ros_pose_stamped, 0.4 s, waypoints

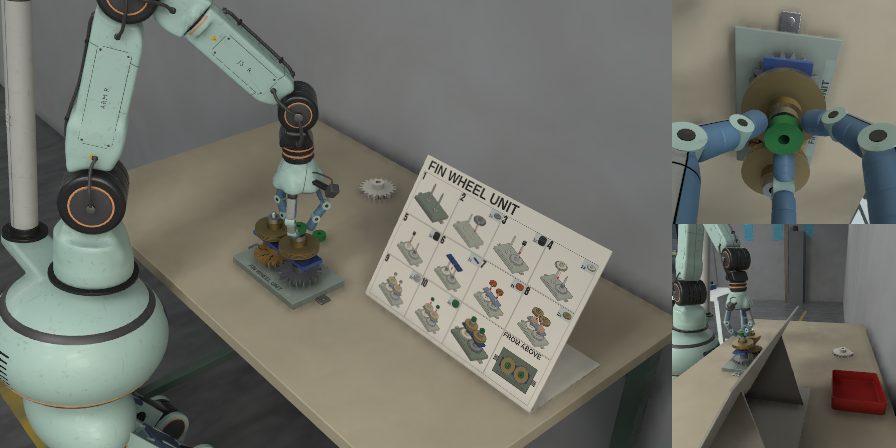R 295 -175 988, -1 1 -100, -92 39 1, 30, tips 0 -23 146, 20 12 146, -20 11 147. Base. Camera -530 -1317 1883, 53 66 -54, 78 -62 1
pose: {position: {x: 0.2949, y: -0.1749, z: 0.9875}, orientation: {x: 0.554, y: -0.833, z: -0.004, w: 0.001}}
gripper: {position: 0.0296}
thumb: {thumb_x: 0.0000, thumb_y: -0.0227, thumb_z: 0.1463}
index: {index_x: 0.0199, index_y: 0.0118, index_z: 0.1463}
middle: {middle_x: -0.0196, middle_y: 0.0111, middle_z: 0.1466}
base: {forward: 0.0000, left: 0.0000, turn_left: 0.000}

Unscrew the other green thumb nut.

pose: {position: {x: 0.2947, y: -0.1751, z: 0.9876}, orientation: {x: 0.571, y: -0.821, z: -0.004, w: 0.001}}
gripper: {position: 0.0102}
thumb: {thumb_x: 0.0000, thumb_y: -0.0132, thumb_z: 0.1429}
index: {index_x: 0.0085, index_y: 0.0050, index_z: 0.1415}
middle: {middle_x: -0.0077, middle_y: 0.0041, middle_z: 0.1409}
base: {forward: 0.0000, left: 0.0001, turn_left: 0.000}
